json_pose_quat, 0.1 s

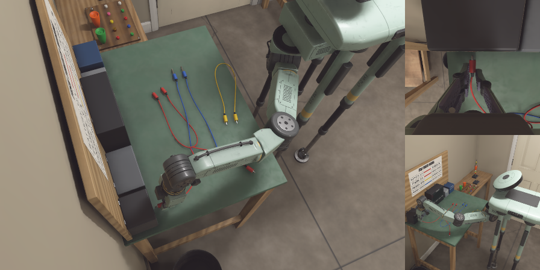R 808 345 60, 18 0 -98, 1 -100 0, 13. Base. Camera 858 616 1105, -21 -39 -90, -93 37 6
{"arm": {"position": [0.808, 0.345, 0.060], "rotation": [0.001, -0.996, -0.003, -0.089], "gripper": 0.013}, "base": [0.000, 0.000, 0.000]}

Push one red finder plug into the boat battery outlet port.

{"arm": {"position": [0.811, 0.346, 0.060], "rotation": [0.001, -0.996, -0.003, -0.090], "gripper": 0.000}}
